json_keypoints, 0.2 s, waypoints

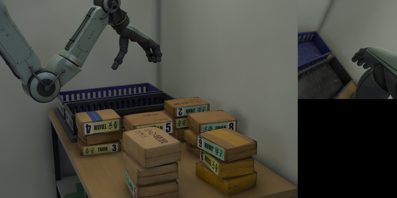R 625 69 239, 1 -2 -100, 97 24 1, 115, tips 19 -33 136, 27 145 135, 5 146 136, -16 147 131. Base. Camera -23 -1221 521, 46 84 -27, 88 -48 -1
{"arm": {"points": [624.2, 71.1, 359.2, 559.7, 53.0, 238.8, 690.9, 85.6, 239.5], "thumb": [19.4, -33.1, 135.7], "index": [27.1, 144.9, 135.3], "middle": [5.0, 146.1, 135.6], "ring": [-16.3, 146.9, 131.4]}, "base": [0.0, 0.0, 0.000]}

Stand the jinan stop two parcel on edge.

{"arm": {"points": [655.2, 10.3, 356.0, 589.7, 7.2, 234.9, 723.9, 23.5, 237.3], "thumb": [19.4, -33.1, 134.7], "index": [27.1, 143.9, 135.4], "middle": [5.0, 145.4, 135.1], "ring": [-16.3, 146.4, 131.4]}, "base": [-0.1, 0.0, 0.000]}
